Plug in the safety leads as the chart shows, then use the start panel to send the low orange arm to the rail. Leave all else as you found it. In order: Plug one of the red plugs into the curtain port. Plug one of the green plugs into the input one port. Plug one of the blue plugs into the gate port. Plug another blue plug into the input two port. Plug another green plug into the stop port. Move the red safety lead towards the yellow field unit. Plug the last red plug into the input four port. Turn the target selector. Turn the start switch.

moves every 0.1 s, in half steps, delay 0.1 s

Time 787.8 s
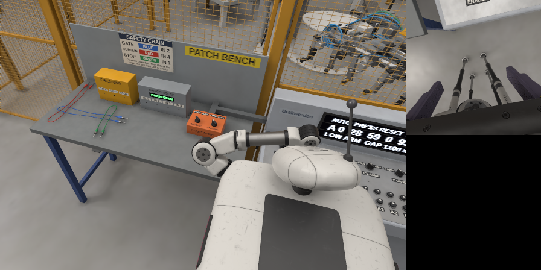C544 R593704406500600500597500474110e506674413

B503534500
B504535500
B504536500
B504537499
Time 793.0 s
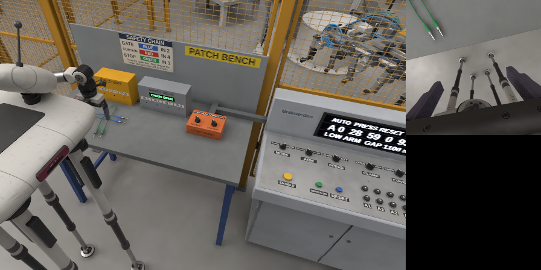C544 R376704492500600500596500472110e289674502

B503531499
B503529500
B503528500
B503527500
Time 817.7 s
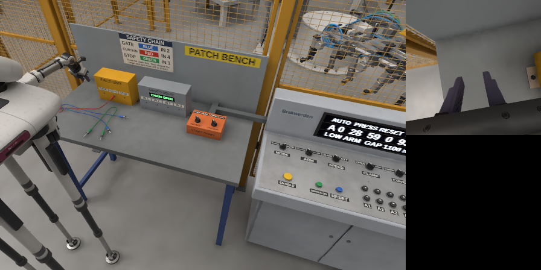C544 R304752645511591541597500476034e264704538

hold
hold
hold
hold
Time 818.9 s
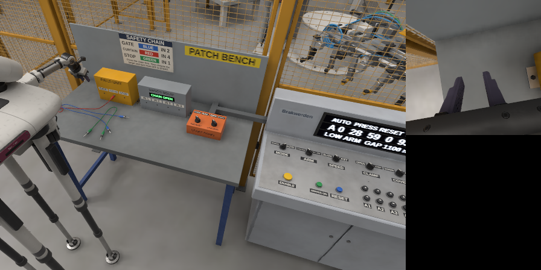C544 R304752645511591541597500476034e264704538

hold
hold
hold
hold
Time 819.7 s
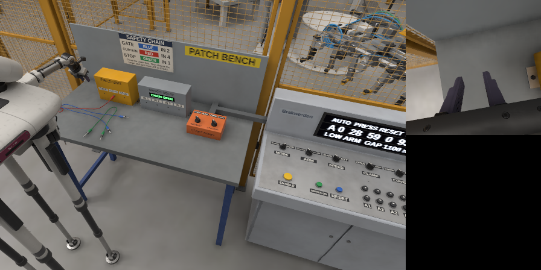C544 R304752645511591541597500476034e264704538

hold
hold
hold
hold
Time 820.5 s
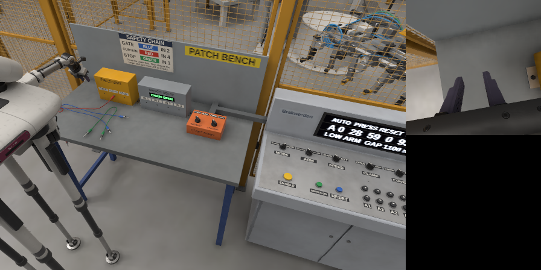C544 R304752645511591541597500476034e264704538

hold
hold
hold
hold
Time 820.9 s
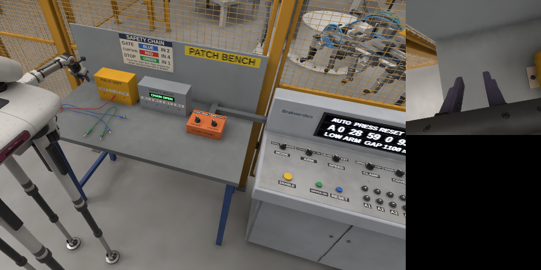C544 R304752645511591541597500476034e264704538

hold
hold
hold
hold
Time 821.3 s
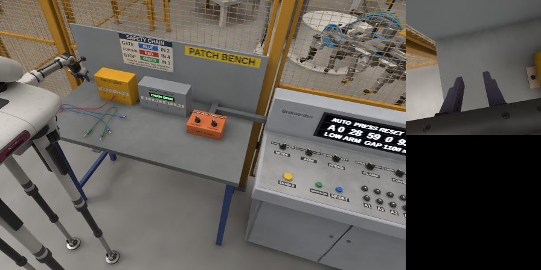C544 R304752645511591541597500476034e264704538

hold
hold
hold
hold
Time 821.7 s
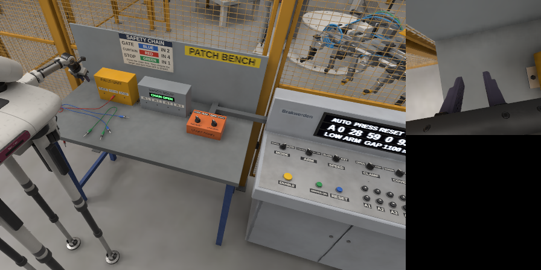C544 R304752645511591541597500476034e264704538

hold
hold
hold
hold
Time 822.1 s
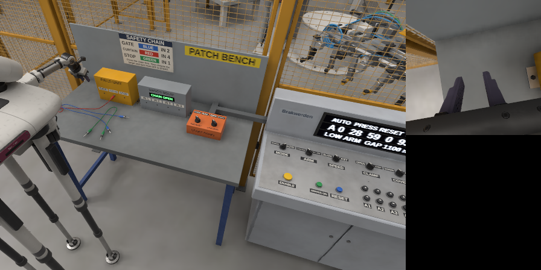C544 R304752645511591541597500476034e264704538

hold
hold
hold
hold
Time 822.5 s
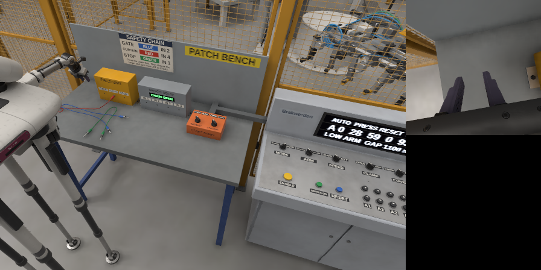C544 R304752645511591541597500476034e264704538

hold
hold
hold
hold
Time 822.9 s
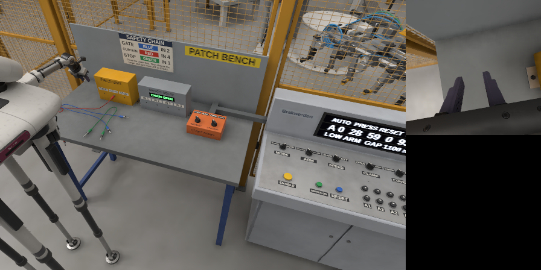C544 R304752645511591541597500476034e264704538

hold
hold
hold
hold
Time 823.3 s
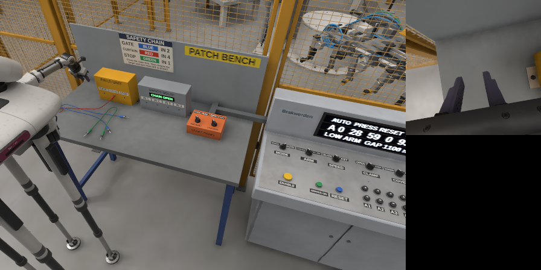C544 R304752645511591541597500476034e264704538

hold
hold
hold
hold
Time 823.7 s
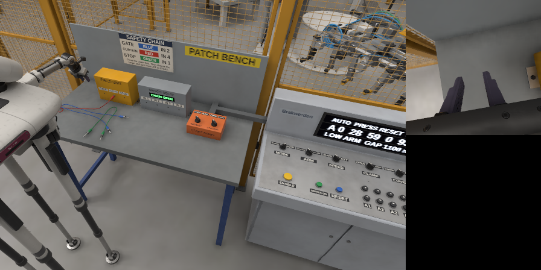C544 R304752645511591541597500476034e264704538

hold
hold
hold
hold
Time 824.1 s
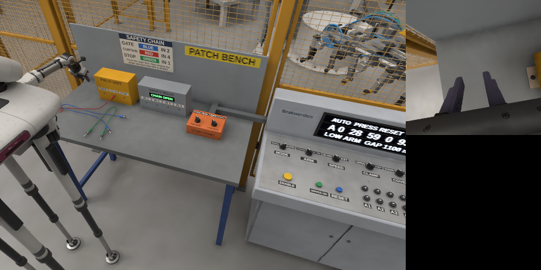C544 R304752645511591541597500476034e264704538

hold
hold
hold
hold
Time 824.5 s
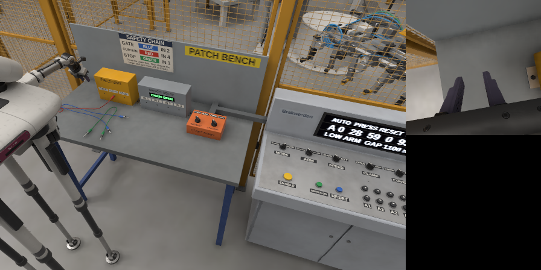C544 R304752645511591541597500476034e264704538

hold
hold
hold
hold
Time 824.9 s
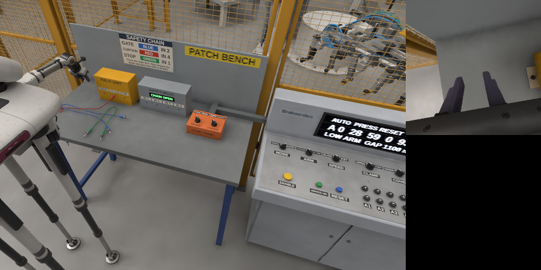C544 R304752645511591541597500476034e264704538

hold
hold
hold
hold
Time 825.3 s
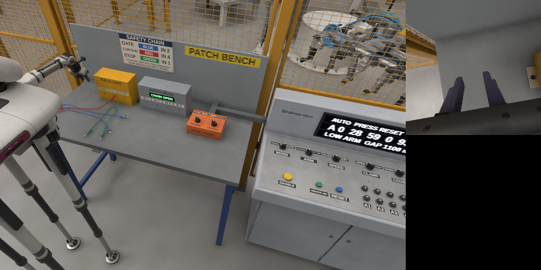C544 R304752645511591541597500476034e264704538

hold
hold
hold
hold
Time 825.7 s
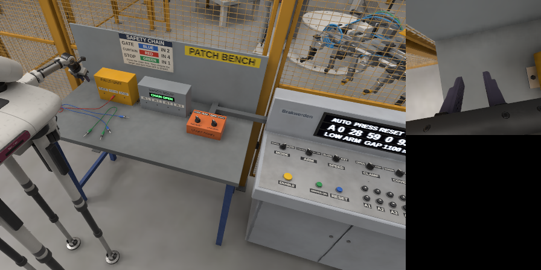C544 R304752645511591541597500476034e264704538

hold
hold
hold
hold
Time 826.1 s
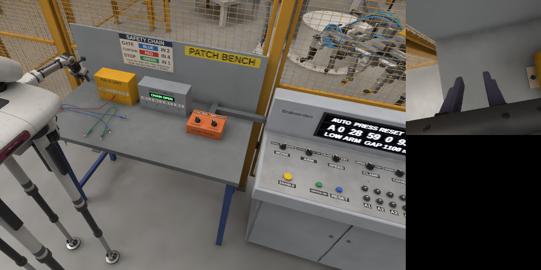C544 R304752645511591541597500476034e264704538

R496486488
R492470470
R485452451
R480444433497500501500e461460451
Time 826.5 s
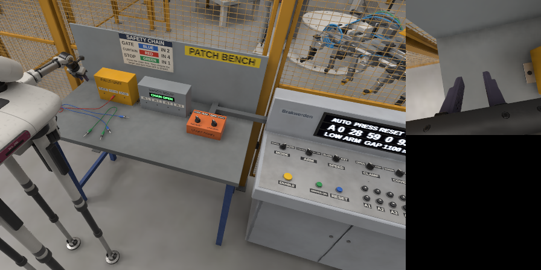C544 R302747640510591541597500476034e260701534

R472448413492500502500e458456442
R468456398486502503500e456460433
R463470385481502504500e457468432
R463478377477502506500e459470428
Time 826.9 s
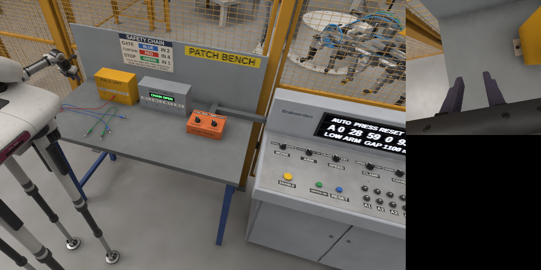C544 R296738620509594534597500475034e251693520

R462484372475502507500e463472426
R461486374475502507500e468474427
R462486382477502506500e474474429
R467486392478502504500e480478438
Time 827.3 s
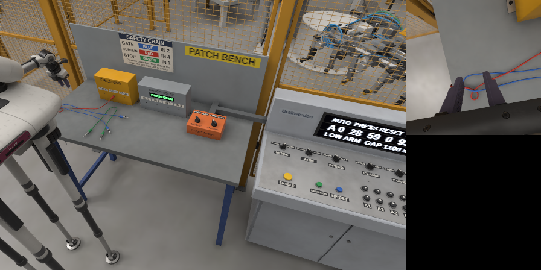C544 R289735595504598519597501474034e244688505

R476490415482502505500e485486451
R482492441486502503500e491490467
R488496465
R492498480494500501500
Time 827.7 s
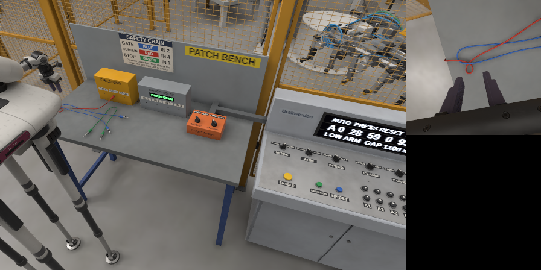C544 R285733582503599510596500473034e241685497

hold
R499500497
hold
hold
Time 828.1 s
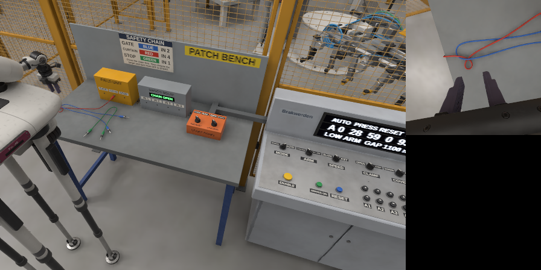C544 R284733581502600509596500473034e241685496

hold
hold
hold
hold
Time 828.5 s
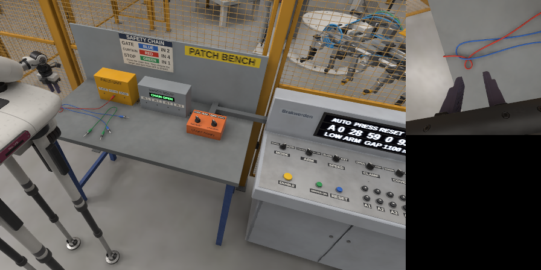C544 R284733581502600509596500473034e241685496

hold
hold
hold
hold
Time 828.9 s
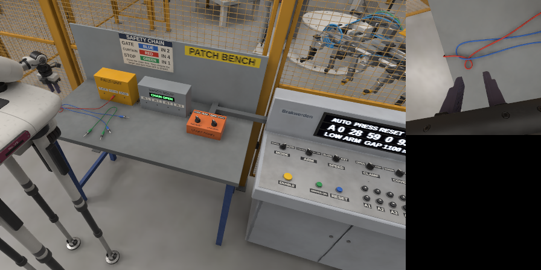C544 R284733581502600509596500473034e241685496

hold
hold
hold
hold
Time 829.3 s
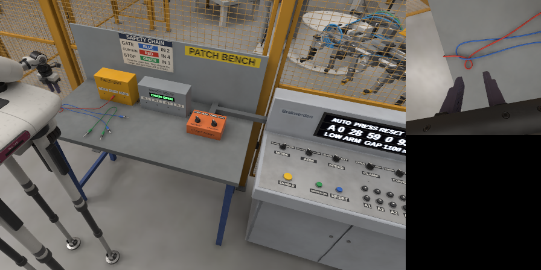C544 R284733581502600509596500473034e241685496

hold
hold
hold
hold
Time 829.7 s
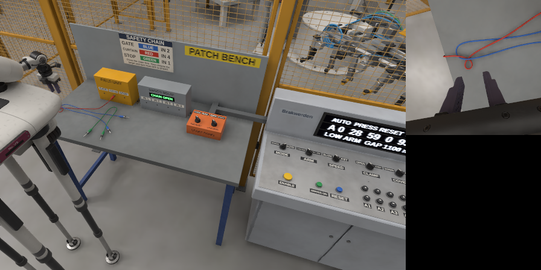C544 R284733581502600509596500473034e241685496

hold
hold
hold
hold
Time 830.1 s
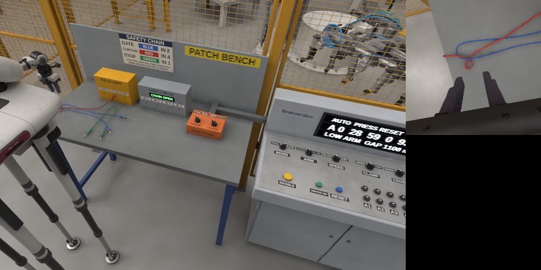C544 R284733581502600509596500473034e241685496

hold
hold
hold
hold
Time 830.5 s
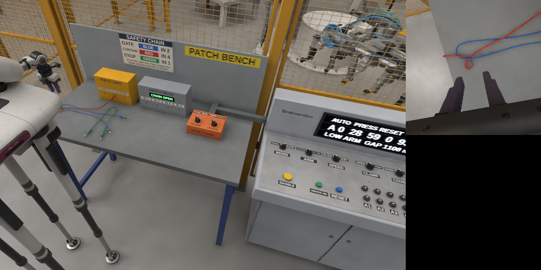C544 R284733581502600509596500473034e241685496

hold
hold
hold
hold
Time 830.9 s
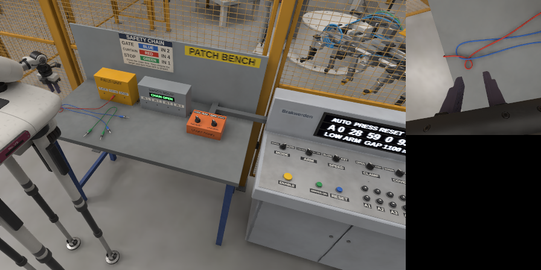C544 R284733581502600509596500473034e241685496

hold
hold
hold
hold
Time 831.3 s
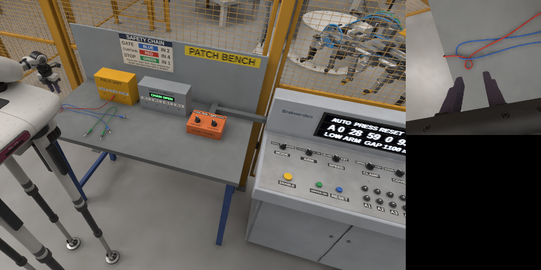C544 R284733581502600509596500473034e241685496

hold
hold
hold
hold
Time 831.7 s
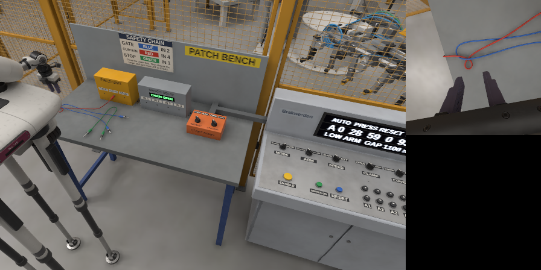C544 R284733581502600509596500473034e241685496

hold
hold
hold
hold
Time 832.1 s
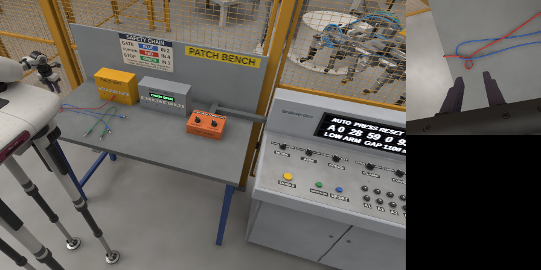C544 R284733581502600509596500473034e241685496

hold
hold
R512500494501512498500
R525502488502526497500
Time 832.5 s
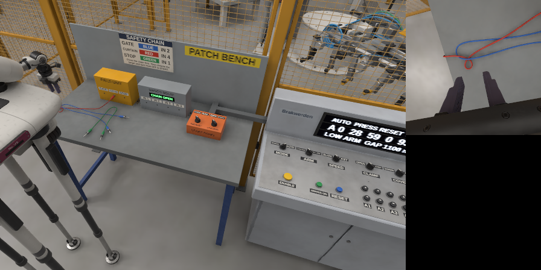C544 R285733581503600509595500470034e241685496

R542504481503542495500
R553506476505554496500e493522500
R562506470506562495500e493524500
R563508468505564493500e492528504
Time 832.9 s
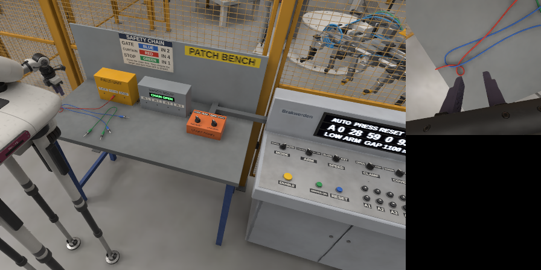C544 R295734576509599510579499439034e239690496

R564508467503564492500e494536513
R564508467503564492500e496536517
R565508465503566492500e500534522
R565508465501566491500e502536528
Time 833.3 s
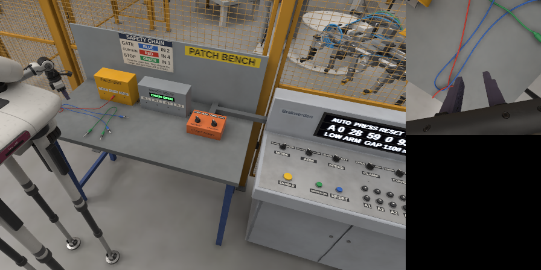C544 R308735569517598507544498410034e238697499

R565508465500566490500e505536532
R563508465498564492500e508532537
R561508464498564492500e514532543
R564508464498564492500e518532549
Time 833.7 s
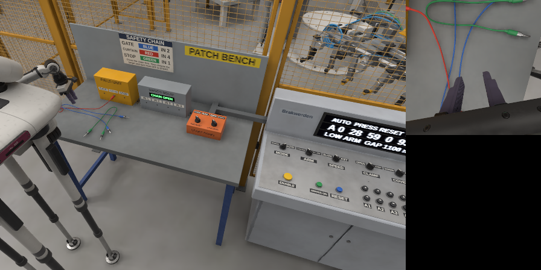C544 R321737562524597497499497400034e240703507

R562508463498566492500e523532552
R562508463498566492500e524524550
R561508464497564491500
R561508464497564491500
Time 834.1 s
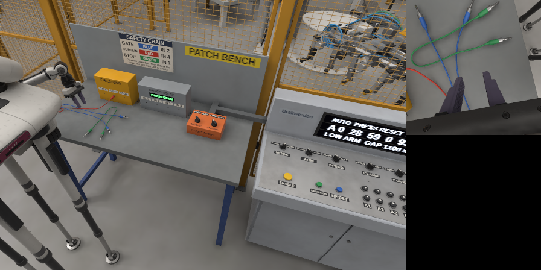C544 R334739554525595484454497411034e245709517

R559508463496564492500
R558508462496566492500e547516562
R558506462495566494500e552506562
R558506465495564494500e555478557
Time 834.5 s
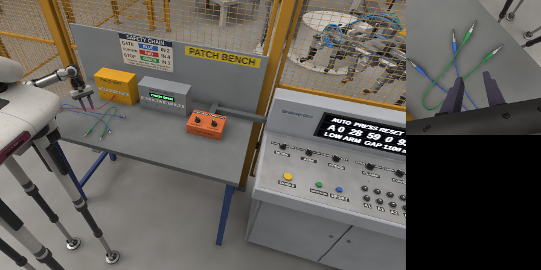C544 R346740547520594471419498441034e255713530

R558506465493564495500e560476558
R555510465493564495500e567486558
R553516466493562495500e566484553
R548524470492558497500e565484547
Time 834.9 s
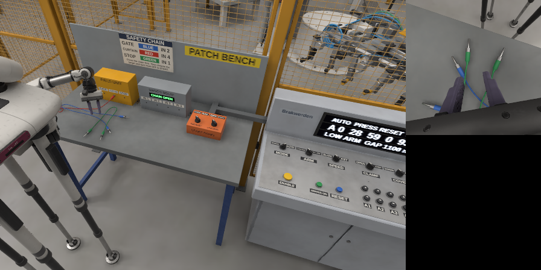C544 R357742539507592460402499482034e268709542

R535536478496542499500
R521546488498524499500
R509532494499510497500
R501512498
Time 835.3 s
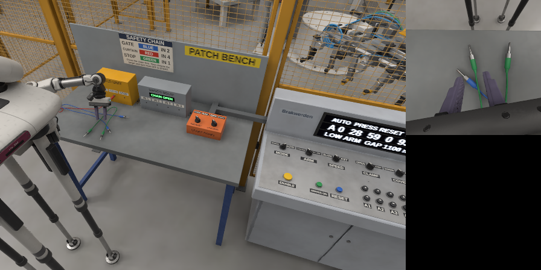C544 R362750536498591458400500504034e275711547

R500500500500500500500
R500500500
hold
R499508494
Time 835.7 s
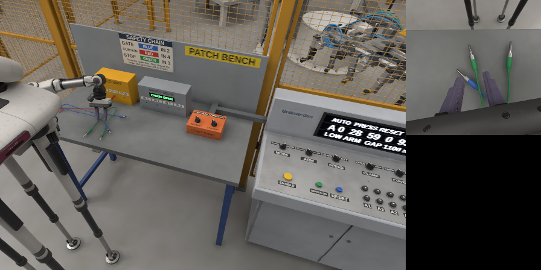C544 R362750536498591457400500504034e275711547

R499522487500498500500
R498540474500496500500e492516494
R499554466500494500500e486522493
R499560463500494500500
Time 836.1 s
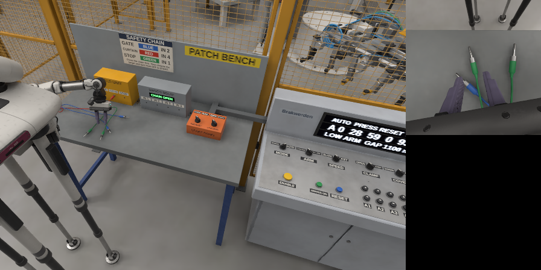C544 R362757532499591457400500502034e273715546

R499558470
R500552483500498500500
R500542493e497514498
R501528498e498508499
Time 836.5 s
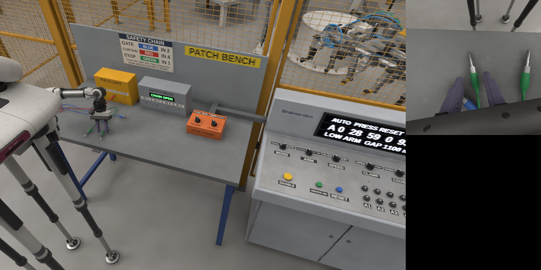C544 R362768527500590457400500500034e272720545

hold
hold
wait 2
R500500500500500500466
hold
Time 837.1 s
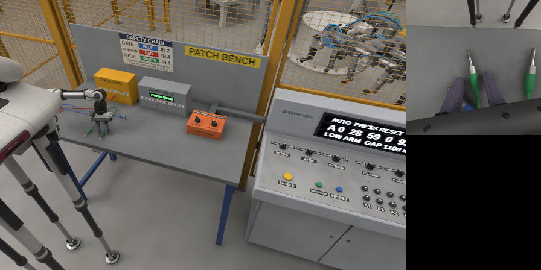C544 R362769527500590457400500500034e272721545

hold
hold
hold
hold
